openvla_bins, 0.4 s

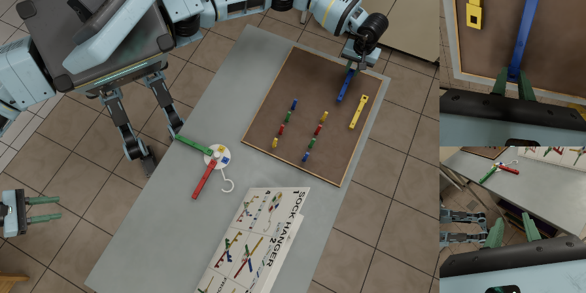R -452 169 909, 80 -2 61, 31 87 -38, 37. L 477 -273 1194, 6 41 91, -88 -40 24, 21. Base. Camera 1058, -4 -39 -92

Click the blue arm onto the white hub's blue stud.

128 128 128 128 128 128 86 88 146 76 124 110 91 1 128 128 128
